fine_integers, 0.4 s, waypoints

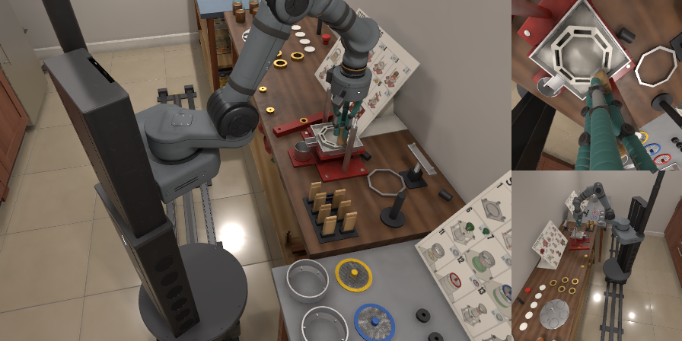R 500 -195 935, 1 0 -100, 90 -43 1, 14. Base. Camera -219 -708 1648, 42 55 -72, 79 -62 -1
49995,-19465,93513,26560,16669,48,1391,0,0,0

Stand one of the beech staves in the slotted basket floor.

50085,-19473,93199,26561,16699,19,2891,4,6,-2
